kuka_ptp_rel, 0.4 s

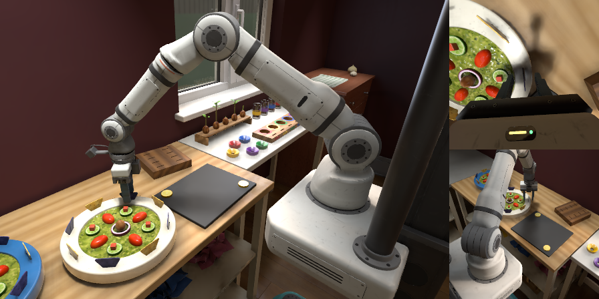R joints -30 51 87 0 43 -16, 587 306 869, -1 0 -100, 72 -69 0, 45. Torso joints 545. Base. Camera -101 689 1406, 56 -69 -45, -77 -64 3

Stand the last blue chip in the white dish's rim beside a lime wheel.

PTP_REL {A1 0.01, A2 -1.81, A3 0.06, A4 0.00, A5 1.74, A6 -0.01}
